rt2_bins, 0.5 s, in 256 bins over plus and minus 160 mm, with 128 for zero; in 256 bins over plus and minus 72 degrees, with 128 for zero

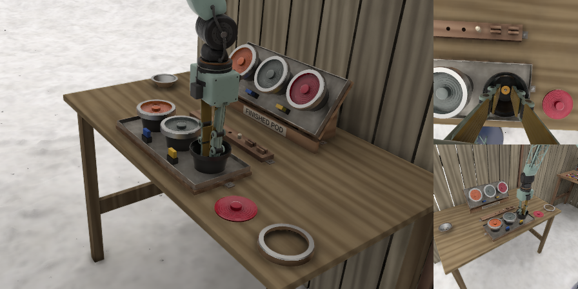R 787 -229 62, 0 0 -100, -8 -100 0, 32. Base. Camera 106 -1147 679, 54 70 -46, 81 -59 5

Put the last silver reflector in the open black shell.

0 134 166 191 128 128 147 211 128 128 128
